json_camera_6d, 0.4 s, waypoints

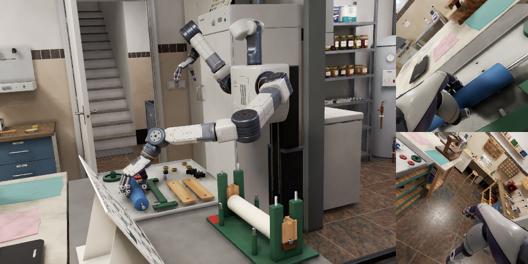R -75 -324 2183, 6 98 20, -93 13 -34, 96, tips 15 -12 123, 21 106 124, 4 106 125, -13 107 122, -28 104 102. L -234 222 1310, 6 98 20, 94 -12 32, 42, tips 15 -19 124, 20 -75 125, 4 -76 125, -12 -77 122, -27 -74 109. Base. Camera 501, -6 -98 -20
{"right": {"position": [-0.075, -0.324, 2.183], "rotation": [0.361, 0.169, -0.917, -0.931, 0.129, -0.343], "gripper": 0.096, "thumb": [0.015, -0.012, 0.123], "index": [0.021, 0.106, 0.124], "middle": [0.004, 0.106, 0.125], "ring": [-0.013, 0.107, 0.122], "little": [-0.028, 0.104, 0.102]}, "left": {"position": [-0.234, 0.222, 1.310], "rotation": [-0.342, -0.169, 0.924, 0.938, -0.125, 0.325], "gripper": 0.042, "thumb": [0.015, -0.019, 0.124], "index": [0.020, -0.075, 0.125], "middle": [0.004, -0.076, 0.125], "ring": [-0.012, -0.077, 0.122], "little": [-0.027, -0.074, 0.109]}, "base": [0.000, 0.000, 0.000]}

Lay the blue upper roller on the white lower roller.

{"right": {"position": [-0.074, -0.324, 2.183], "rotation": [0.361, 0.169, -0.917, -0.931, 0.129, -0.343], "gripper": 0.096, "thumb": [0.015, -0.012, 0.123], "index": [0.021, 0.106, 0.124], "middle": [0.004, 0.106, 0.125], "ring": [-0.013, 0.107, 0.122], "little": [-0.028, 0.104, 0.102]}, "left": {"position": [-0.205, 0.148, 1.266], "rotation": [-0.349, -0.170, 0.922, 0.935, -0.125, 0.331], "gripper": 0.026, "thumb": [0.019, -0.061, 0.108], "index": [0.020, -0.051, 0.118], "middle": [0.005, -0.062, 0.121], "ring": [-0.012, -0.070, 0.121], "little": [-0.027, -0.071, 0.109]}, "base": [0.000, 0.000, 0.000]}
